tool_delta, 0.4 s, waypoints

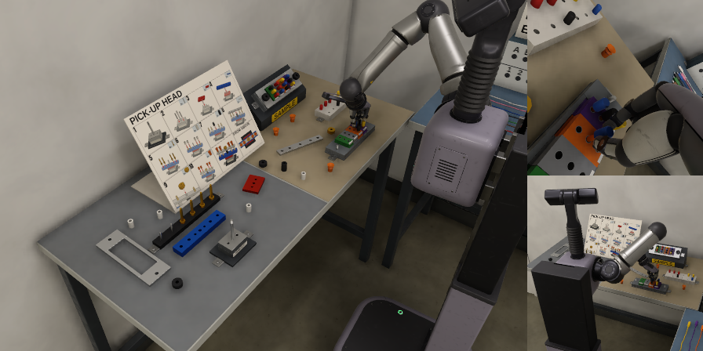R 309 917 1336, -1 100 0, 60 1 80, 1, tips 13 29 104, 13 49 105, 6 37 55, -8 35 49. Base. Camera 1833, 0 65 76, 100 0 0

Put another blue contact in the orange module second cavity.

R500498510500500500499t502515495i503484494m500501498r500501499 B500500500
